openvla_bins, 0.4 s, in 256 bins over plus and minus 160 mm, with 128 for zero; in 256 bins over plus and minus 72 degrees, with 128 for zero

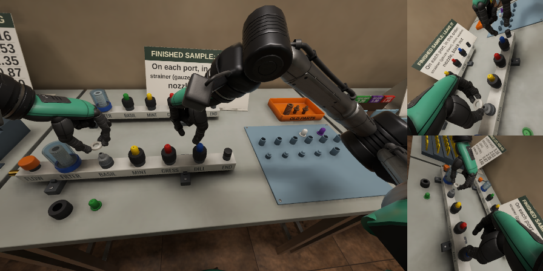R -33 -1 348, -5 72 69, -81 -44 40, 13, tips 15 27 125, 15 67 125, 7 43 74, -10 40 66, -22 39 60. L -253 19 367, -4 72 69, -63 52 -58, 18, tips 15 -29 124, 24 -63 126, 6 -63 125, -10 -42 57, -22 -41 52. Base. Head -19 36. Camera 408, 5 -72 -69

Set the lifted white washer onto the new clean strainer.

132 128 128 128 128 128 34 128 128 128 128 128 128 128 128 128 128 128 128 128 128 128 128 129 129 128 128 128 9 128 128 128 128 128 128 128 128 128 128 128 128 128 128 128 128 128 128 128 128
